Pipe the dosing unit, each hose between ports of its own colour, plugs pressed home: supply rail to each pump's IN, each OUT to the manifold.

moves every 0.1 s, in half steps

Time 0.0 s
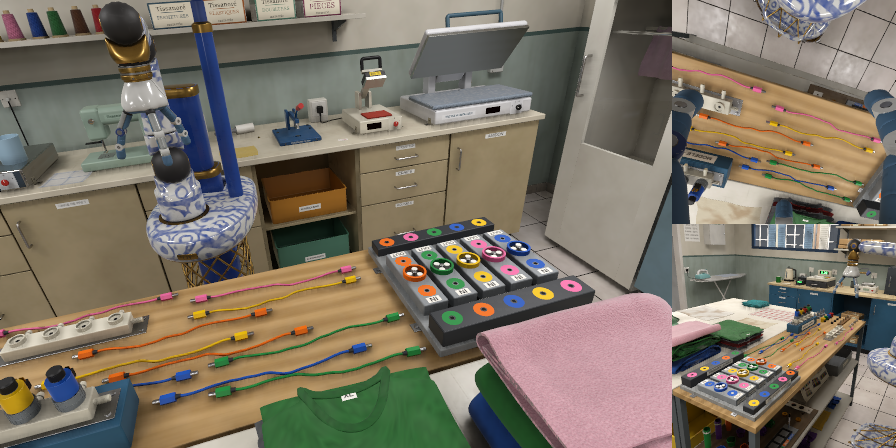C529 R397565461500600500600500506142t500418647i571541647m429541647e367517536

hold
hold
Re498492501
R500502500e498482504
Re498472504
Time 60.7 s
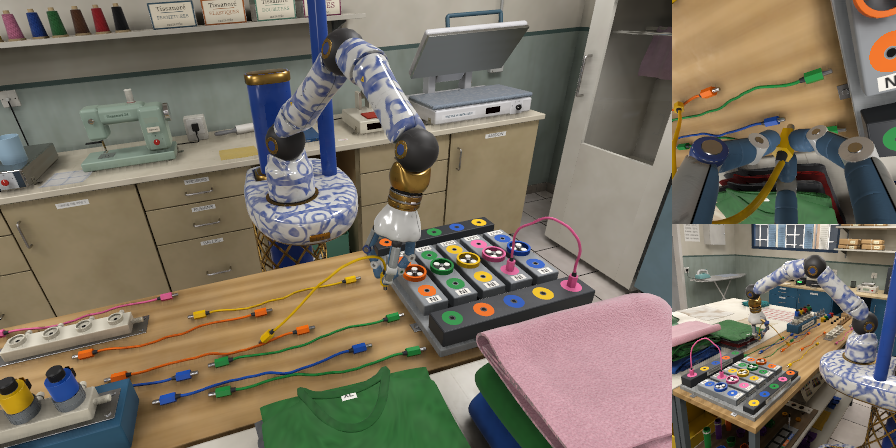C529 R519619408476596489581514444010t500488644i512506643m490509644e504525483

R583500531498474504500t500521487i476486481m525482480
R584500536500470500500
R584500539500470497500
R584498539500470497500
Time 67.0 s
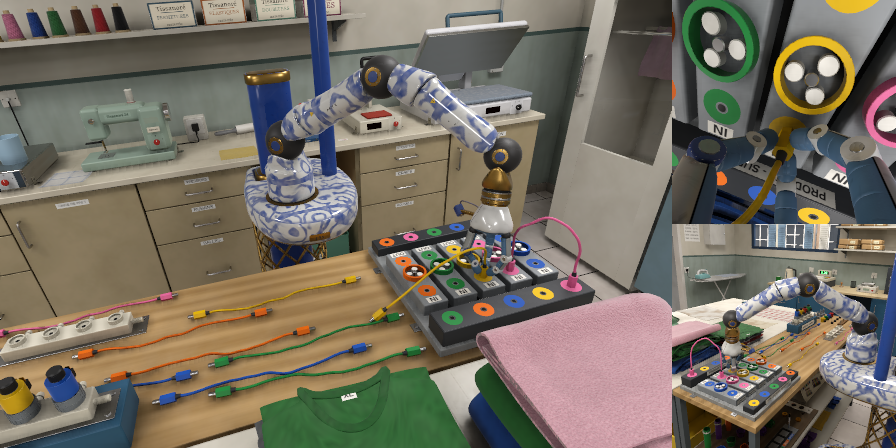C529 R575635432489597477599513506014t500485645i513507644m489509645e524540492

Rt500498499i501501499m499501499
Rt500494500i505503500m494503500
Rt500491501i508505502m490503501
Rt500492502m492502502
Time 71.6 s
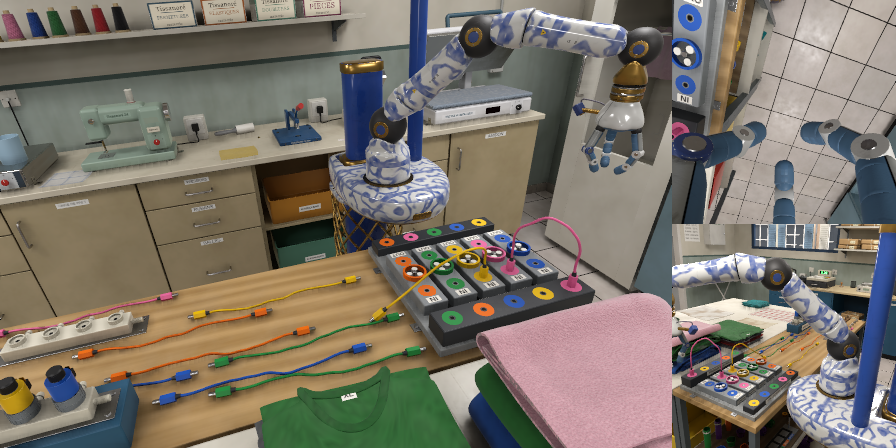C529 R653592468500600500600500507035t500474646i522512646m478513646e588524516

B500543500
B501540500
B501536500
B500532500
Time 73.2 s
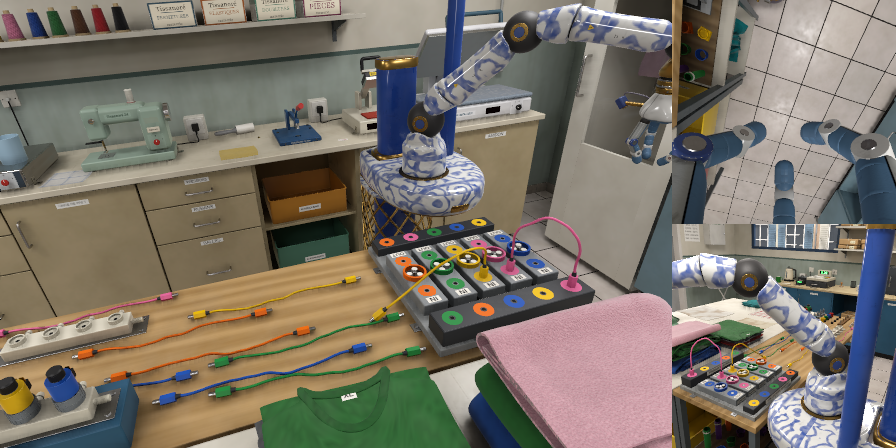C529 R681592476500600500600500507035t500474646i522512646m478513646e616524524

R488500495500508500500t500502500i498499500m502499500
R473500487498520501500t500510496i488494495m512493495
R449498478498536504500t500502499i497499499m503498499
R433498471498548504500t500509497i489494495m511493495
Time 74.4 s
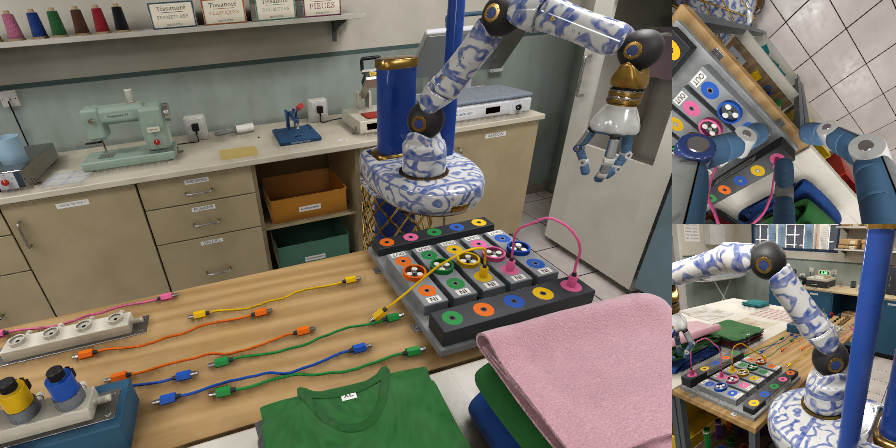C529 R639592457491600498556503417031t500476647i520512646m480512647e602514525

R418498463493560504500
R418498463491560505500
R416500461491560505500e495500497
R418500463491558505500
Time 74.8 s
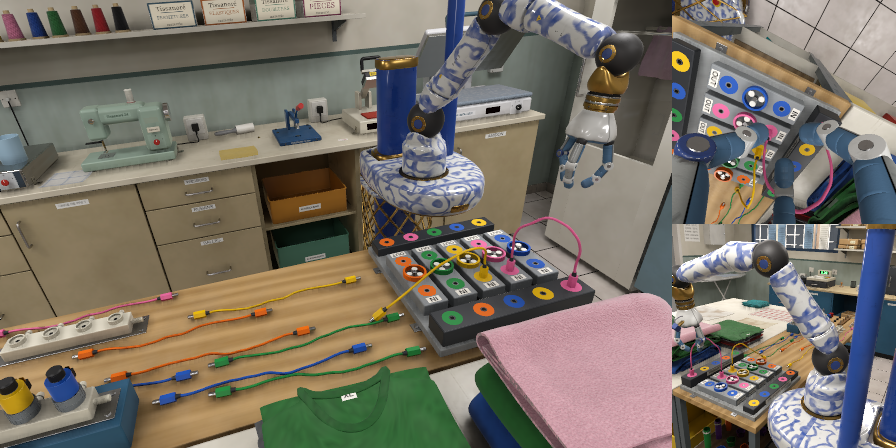C529 R621592449487599497515499401031t500476647i520512646m480512647e599513524

R418500463488558505500
R418500463488558505500
R415500463488560505500
R415498463487558503500
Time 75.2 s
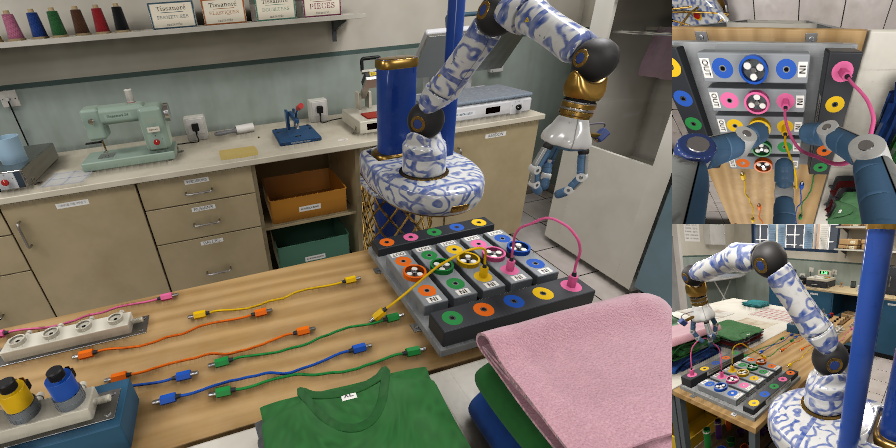C529 R604592441482598496473491404031t500476647i520512646m480512647e598513522

R416498461487558503500
R416498461487558503500
R416500461487558503500
R416500464484558503500
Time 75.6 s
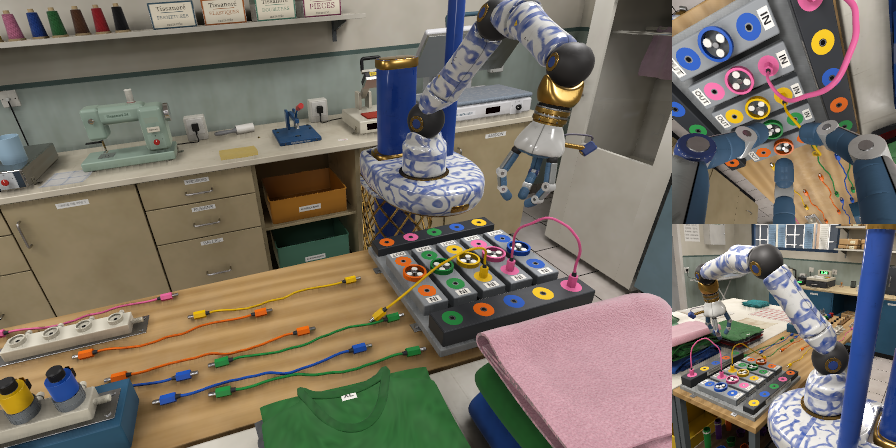C529 R586592433479598495436482425031t500476647i520512646m480512647e596515517

R416500464484558503500
R418502463484558503500
R418512463484558503500
R418520463481556503500e504528462
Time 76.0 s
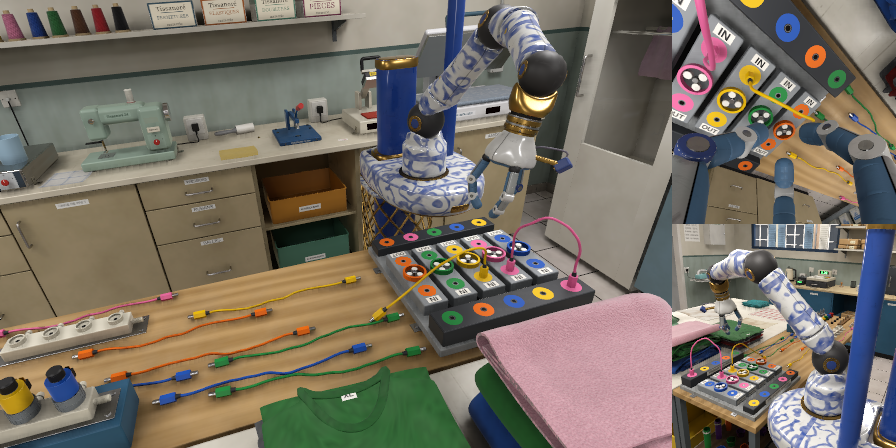C529 R568594425475597494412475460031t500476647i520512646m480512647e595519510

R422530465481556503500
R423538466481556503500
R422542465481556503500
R422544465480556501500
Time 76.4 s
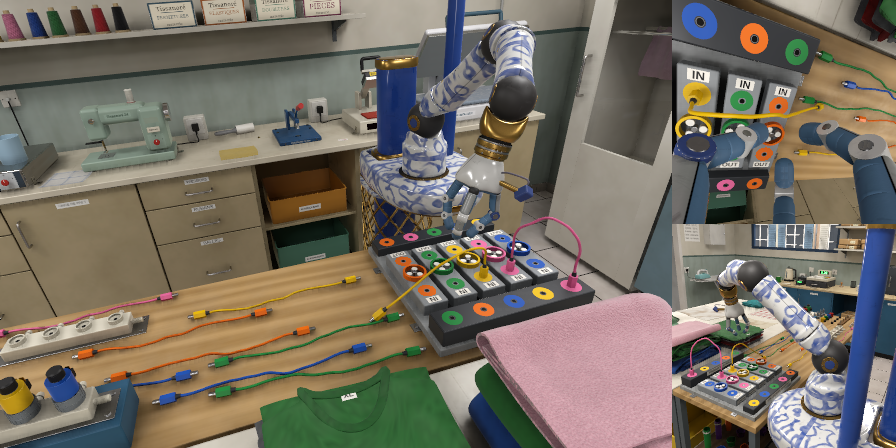C529 R552602418471595493404471502031t500476647i520512646m480512647e595527500

R423544466480556501500
R423544466477556501500
R426542466477554501500
R427542468477554501500
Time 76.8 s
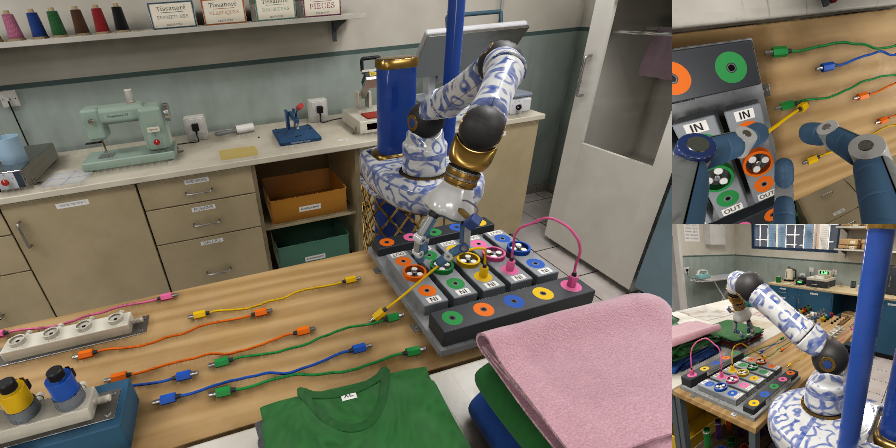C529 R536611410467594492414474544031t500476647i520512646m480512647e591537490

R435540471480552501500
R444538475480546501500
R457528481484534500500
R471518488490522501500
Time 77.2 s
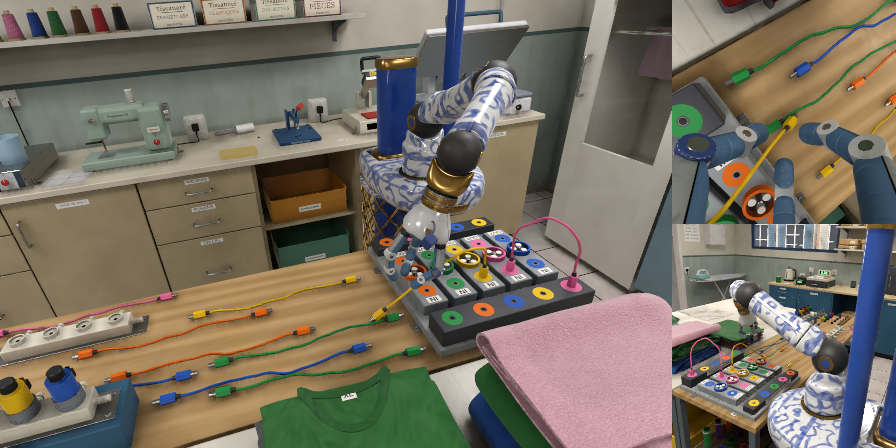C529 R525618406464593491431480570031t500476647i520512646m480512647e586546483

R488508495494512500500
hold
R503498500498500501500
hold
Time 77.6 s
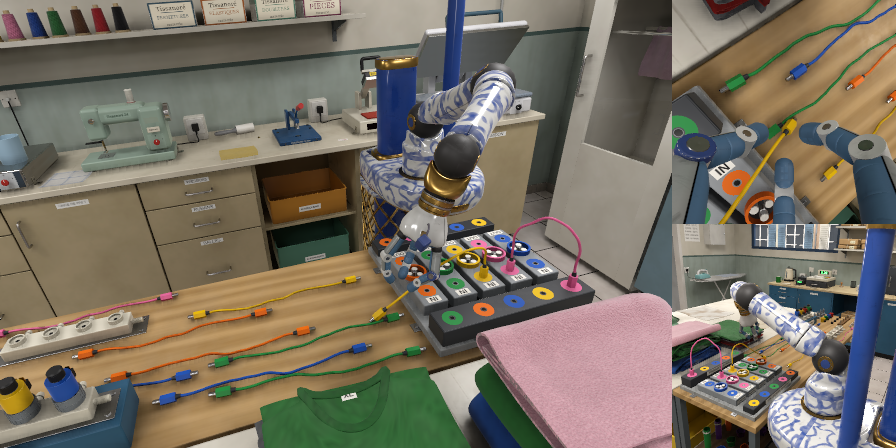C529 R524619405464593491434481573031t500476647i520512646m480512647e585547482

R500500500
R498502501
R494510505502504499500
R489522509502510499500
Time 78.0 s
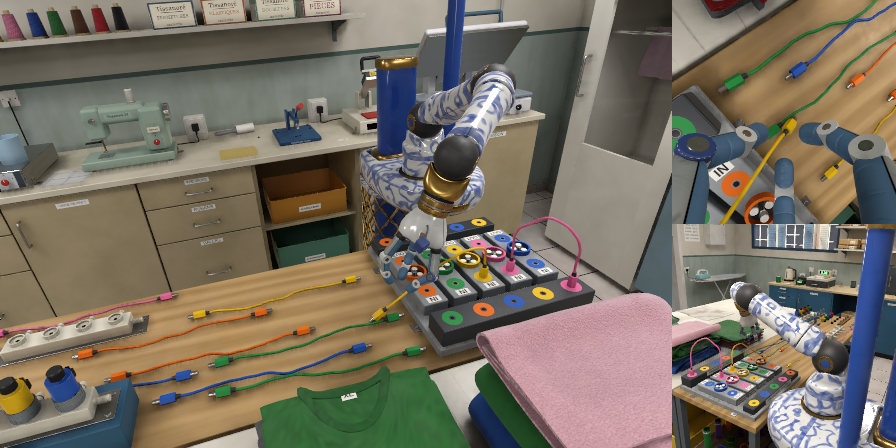C529 R524620406464593492435481574031t500476647i520512646m480512647e585547482

R480540517502520496500
R474556522502528496500
R470566526505532496500
R468570528505532496500
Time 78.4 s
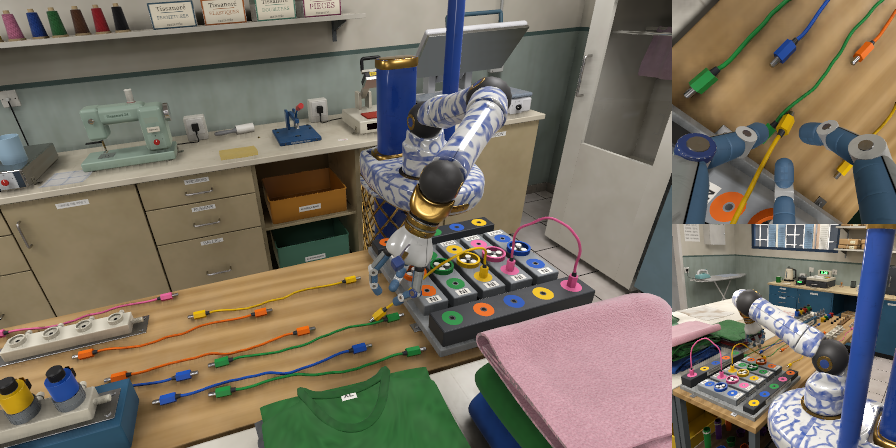C529 R518632411466594501451481585031t500476647i520512646m480512647e583553478

R473564524503526497500
R479556518502518499500
R487546509500510500500
R493538504500504500500
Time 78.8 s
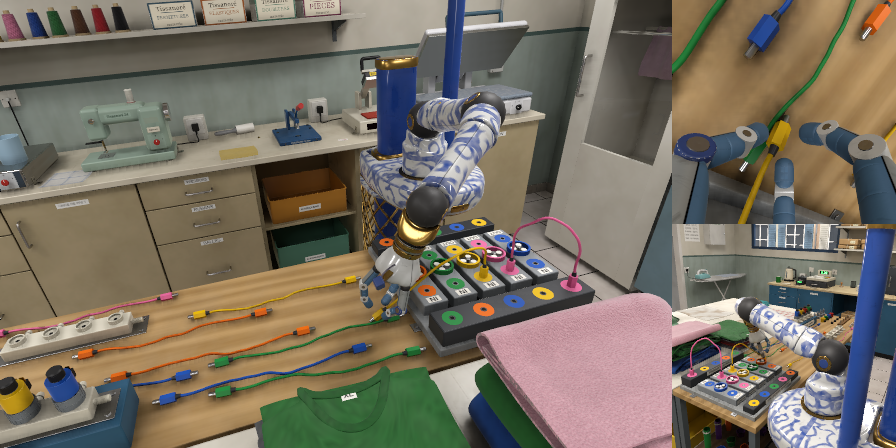C529 R514643414467594506461480590031t500476647i520512646m480512647e579560475

R496526501
R498516501
R498508501
hold
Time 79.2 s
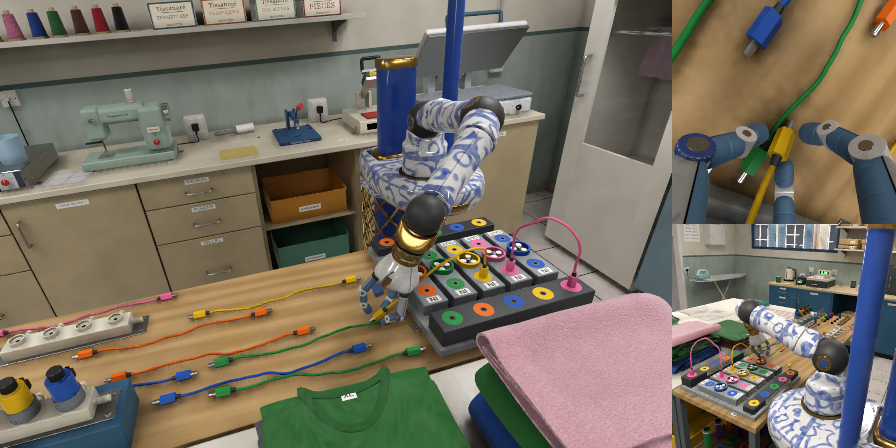C529 R514647414467594506461480590031t500476647i520512646m480512647e579563474

hold
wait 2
R499500498500502500500t500503500i498499500m502498500
Rt500504499i495497498m505497498
R500502500502502499500t500515493i481489490m519489490
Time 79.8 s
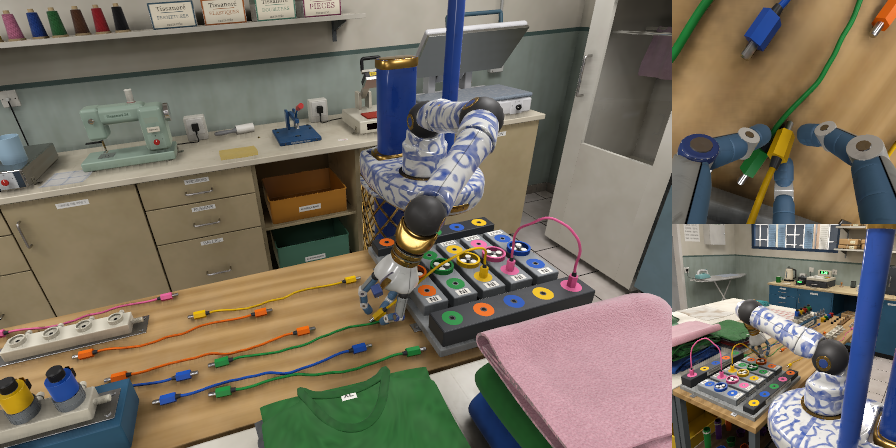C529 R514647414467594507462480590024t500480646i517510645m483510645e578563474

R503502500t500502499i498499499m503499499
R503502500t500509496i489494494m511493494
R503502500t500511495i488493493m512492493
R503502500t500515493i483490490m517489489
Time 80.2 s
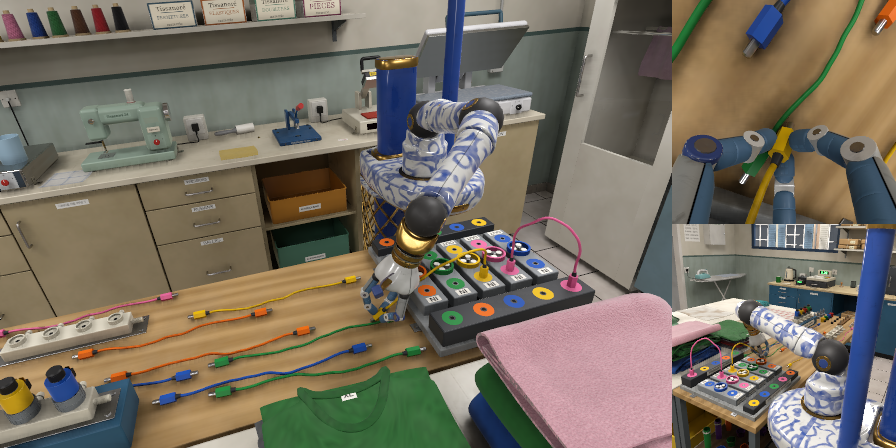C529 R514647414467594507462480590012t500485644i512506643m489507643e578563474

Rt500524485i472484477m527484477
Rt500528481i468482471m531481471
Ri467482470
Rt500527481
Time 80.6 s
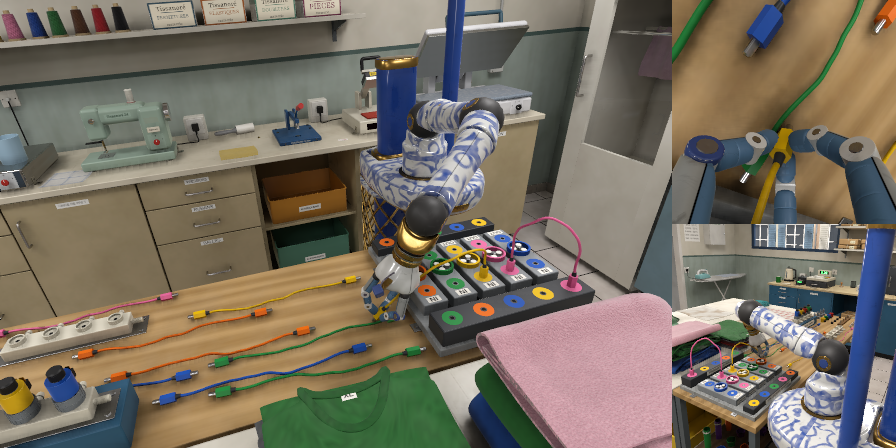C529 R515647414467594507462480590009t500486643i511506642m491507642e578563474

hold
hold
R500502500
R500498500
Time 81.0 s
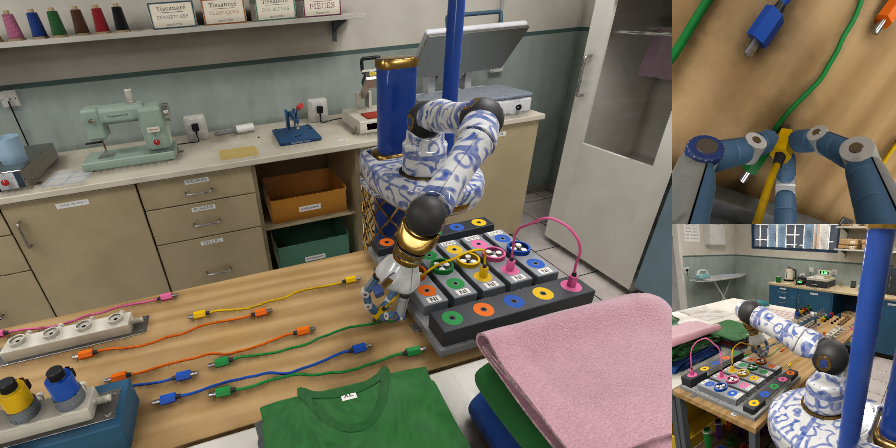C529 R515647414467594507462480590009t500486643i511506642m491507642e578563474

R500488500m529480473
R500474500
R500458500e504484505
R500452500
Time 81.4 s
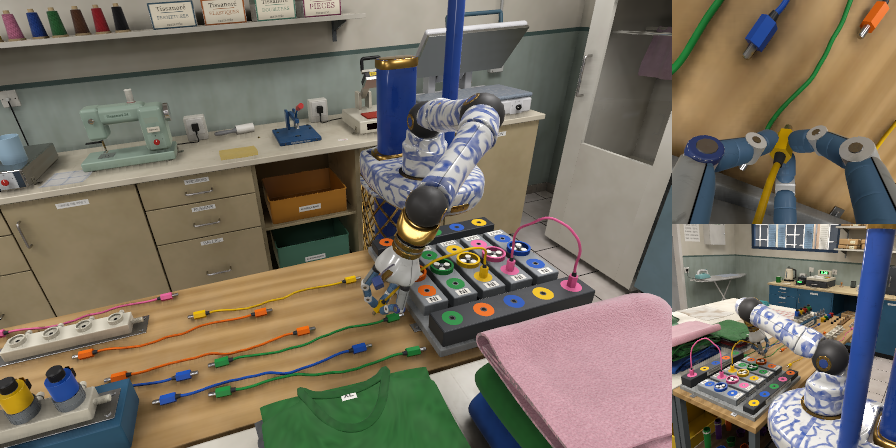C529 R515641414468594507462480590009t500486643i511506642m491507642e579561475

R500460500
R500474500
hold
R500496500
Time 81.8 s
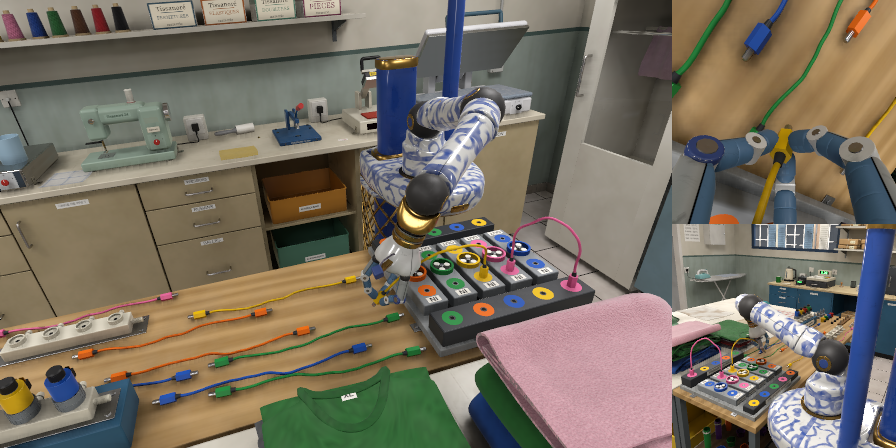C529 R515636414468594507462480590009t500486643i511506642m491507642e579558476

hold
hold
R503492500500494494500
R506480500501486489500
R508464501501472480500i468481469m528479473
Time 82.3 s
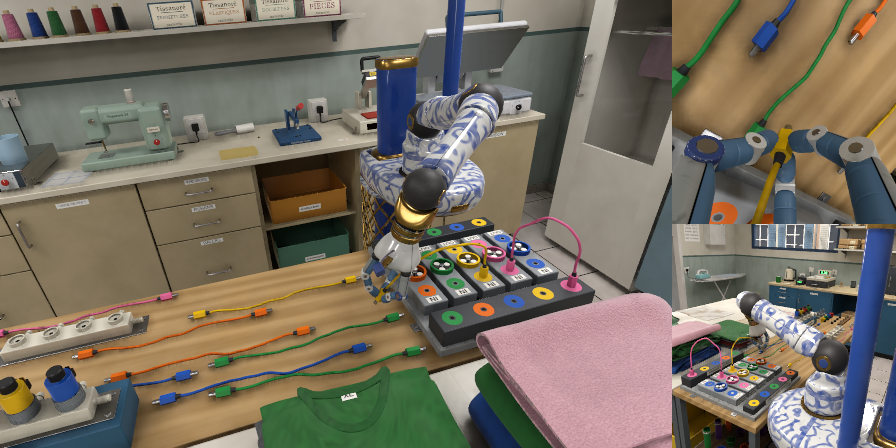C529 R516634414472596506455482587009t500486643i511506642m491507642e578556476

R510454499500460473500
R517448498499452472500
R524452497498452473500
R545462490500452479500
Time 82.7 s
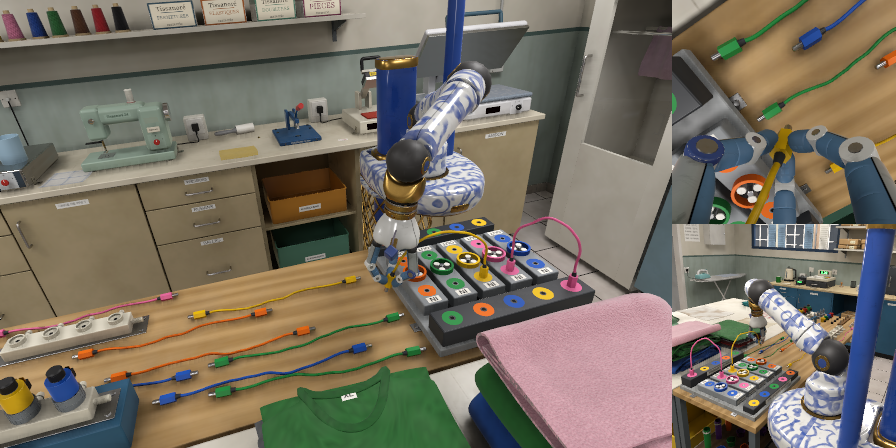C529 R519625413488599499429492570009t500486643i511506642m491506642e571545480

R562474483503454485500
R577484476503456492500
R584488475503456495500
R585490476503456495500
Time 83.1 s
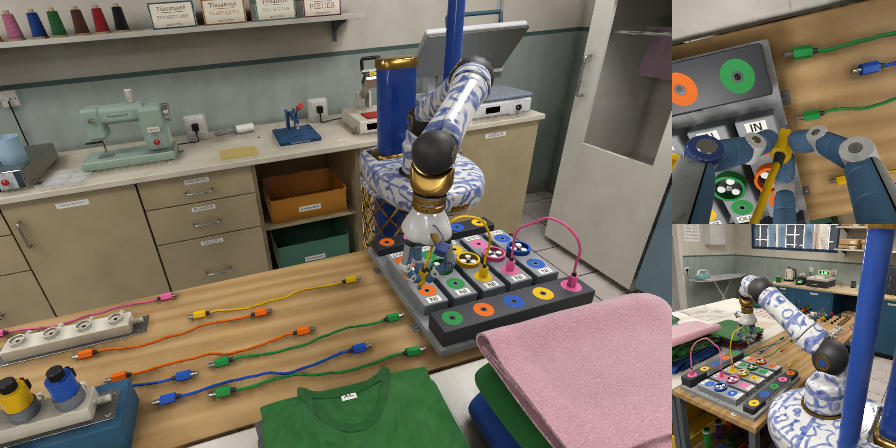C529 R537620408496600499408497539009t500486643i511506642m491506642e573542482

R585490476503456495500
R584492478503456495500
R581494483502452496500
R574496491500448497500
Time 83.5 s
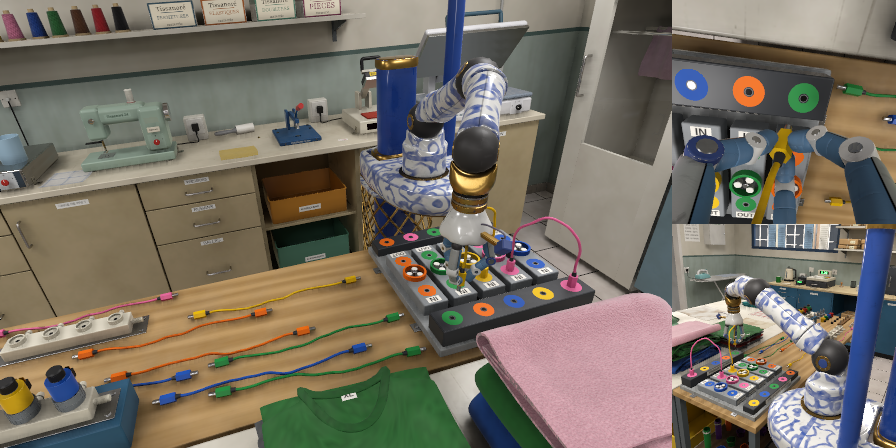C529 R554619404499600500400499506009t500486643i511506642m491506642e577543482

R572496498500444497500e531496508
R569498503502442499500t501527481m528479474
R566500503502440499500
R565500505500440500500
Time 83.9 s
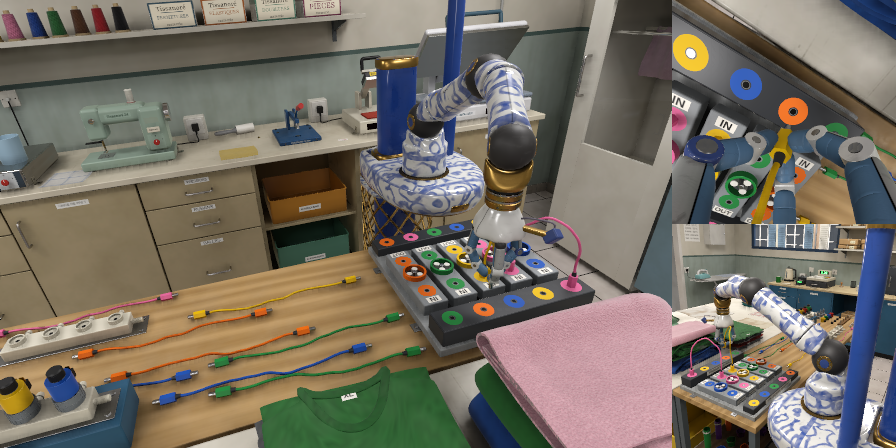C529 R568618405500600500407500464009t500486643i511506642m491506642e583542483

R565500505499440498500
R563500509500442500500
R557500511500442500500
R553500512503442500500
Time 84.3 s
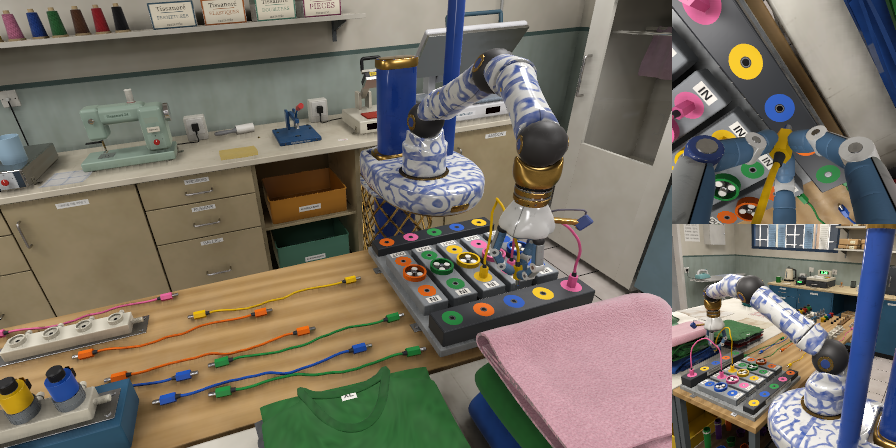C529 R581619407500600500430500428009t500486643i511506642m491506642e587540486

R550500512504442502500
R547502512505444506500
R547504512509444511500
R545506512515444514500t501527481i467482468m527479475
